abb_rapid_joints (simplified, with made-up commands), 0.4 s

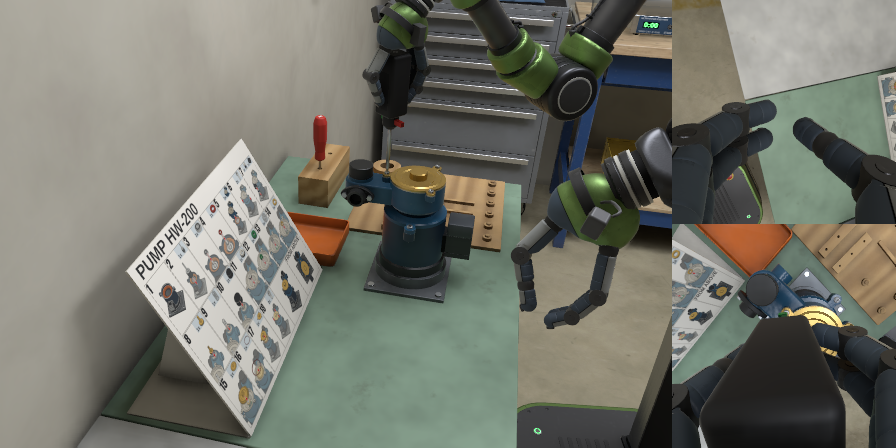R joints -21 25 115 7 -99 163, 568 -31 348, 9 -7 -99, -77 -63 -2, 36, tips 0 -27 145, 12 26 146, -12 27 146. L joints 49 -6 138 43 -92 115, 399 457 293, 34 25 -91, 87 -45 20, 13, tips 0 15 145, 12 -14 147, -12 -15 147. Torso joints 723. Base. Camera 590 1042 740, 5 -85 -52, -100 -7 2
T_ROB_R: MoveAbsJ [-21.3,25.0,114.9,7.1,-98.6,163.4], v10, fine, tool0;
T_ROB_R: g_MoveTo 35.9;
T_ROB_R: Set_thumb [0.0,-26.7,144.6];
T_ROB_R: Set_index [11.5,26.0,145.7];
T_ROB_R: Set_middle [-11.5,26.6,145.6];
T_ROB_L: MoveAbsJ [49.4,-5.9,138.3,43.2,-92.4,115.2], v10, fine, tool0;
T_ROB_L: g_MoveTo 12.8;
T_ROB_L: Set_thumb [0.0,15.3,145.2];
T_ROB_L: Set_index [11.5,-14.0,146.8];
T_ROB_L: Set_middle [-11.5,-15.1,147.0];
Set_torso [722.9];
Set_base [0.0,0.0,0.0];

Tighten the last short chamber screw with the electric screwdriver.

T_ROB_R: MoveAbsJ [-21.3,24.3,114.7,6.7,-97.9,163.6], v10, fine, tool0;
T_ROB_R: g_MoveTo 21.1;
T_ROB_R: Set_thumb [0.0,-4.6,137.2];
T_ROB_R: Set_index [11.5,7.8,140.2];
T_ROB_R: Set_middle [-11.5,8.5,140.7];
T_ROB_L: MoveAbsJ [49.4,-5.8,138.3,43.2,-92.4,115.3], v10, fine, tool0;
T_ROB_L: g_MoveTo 12.4;
T_ROB_L: Set_thumb [0.0,14.6,144.4];
T_ROB_L: Set_index [11.5,-14.2,146.9];
T_ROB_L: Set_middle [-11.5,-15.5,146.9];
Set_base [0.0,0.1,0.0];
